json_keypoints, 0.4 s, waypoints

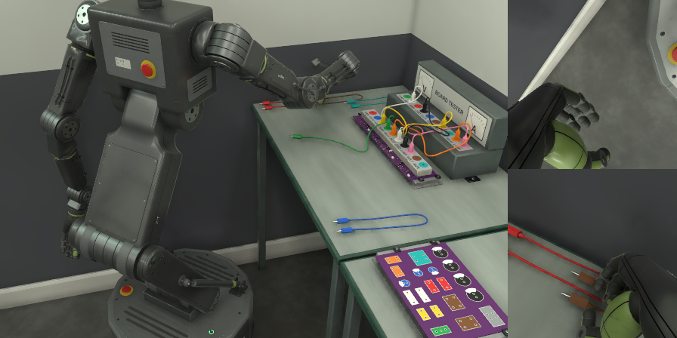R 588 -213 816, -20 20 -96, 70 72 0, 12, tips 17 28 107, 17 66 108, 6 43 74, -10 41 66, -22 39 59. L -161 304 439, -69 -32 -65, -40 -58 71, 36, tips 15 -21 124, 21 -72 126, 4 -73 125, -12 -73 122, -27 -75 109. Base. Camera -993 -900 1668, 72 42 -55, 51 -86 -1
{"right": {"points": [612.2, -236.9, 931.2, 576.4, -225.0, 816.1, 598.9, -201.8, 816.1], "thumb": [17.2, 27.6, 106.6], "index": [17.3, 66.4, 107.9], "middle": [6.4, 43.4, 74.0], "ring": [-10.1, 40.6, 65.6], "little": [-21.5, 39.2, 59.2]}, "left": {"points": [-78.4, 342.1, 517.0, -172.1, 287.4, 458.5, -149.7, 320.2, 418.9], "thumb": [15.3, -21.3, 124.5], "index": [21.0, -72.3, 125.6], "middle": [4.1, -72.5, 125.2], "ring": [-12.4, -73.0, 121.7], "little": [-27.2, -75.4, 109.2]}, "base": [0.0, 0.0, 0.000]}

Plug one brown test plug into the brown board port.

{"right": {"points": [599.9, -235.1, 911.1, 563.8, -223.2, 796.1, 586.2, -199.8, 796.1], "thumb": [17.2, 27.5, 106.7], "index": [17.0, 67.2, 107.6], "middle": [6.4, 43.2, 74.3], "ring": [-10.1, 40.5, 65.6], "little": [-21.2, 39.3, 59.3]}, "left": {"points": [-78.5, 342.9, 516.8, -172.5, 288.1, 458.8, -149.8, 320.9, 418.6], "thumb": [15.1, -21.4, 124.5], "index": [21.0, -72.3, 125.4], "middle": [4.1, -72.6, 125.4], "ring": [-12.5, -72.9, 121.7], "little": [-27.2, -76.0, 109.5]}, "base": [0.0, -0.8, 0.000]}
